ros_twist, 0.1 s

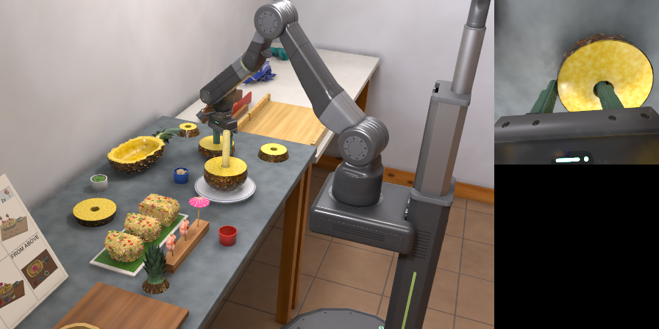R 568 -168 885, -3 2 -100, 86 -50 -4, 58. Base. Camera -130 1545 1807, 29 -83 -47, -93 -35 4

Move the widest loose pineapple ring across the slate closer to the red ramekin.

twist: {linear: {x: 0.000, y: 0.000, z: 0.000}, angular: {x: 0.00, y: 0.00, z: 0.00}}
gripper: {position: 0.048}
cmd_vel: {linear: {x: 0.000, y: 0.000}, angular: {z: 0.00}}
